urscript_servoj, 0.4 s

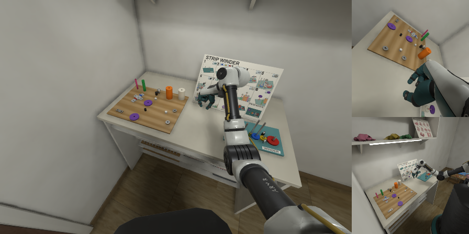R joints 49 13 81 39 -100 -38, 612 -241 118, 0 0 -100, 67 74 0, 9, tips 15 30 124, 15 64 126, 6 43 74, -10 40 66, -21 39 60. Torso joints 317. Base. Head -8 43. Camera 102 -15 598, 68 -10 -72, -14 -99 1
servoj([0.8467, 0.2228, 1.4194, 0.6833, -1.7377, -0.6718])
rq_move(231)
set_thumb([0.015, 0.030, 0.124])
set_index([0.015, 0.064, 0.126])
set_middle([0.006, 0.043, 0.074])
set_ring([-0.010, 0.040, 0.066])
set_little([-0.021, 0.039, 0.060])
set_torso([0.317])
set_base([0.000, 0.000, 0.0000])
set_head([-0.1405, 0.7519])

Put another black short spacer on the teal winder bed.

servoj([0.9376, -0.0088, 1.2306, 0.4138, -1.6006, -0.6248])
set_thumb([0.015, 0.031, 0.124])
set_middle([0.006, 0.043, 0.073])
set_little([-0.021, 0.039, 0.059])
set_base([0.000, 0.000, 0.0005])
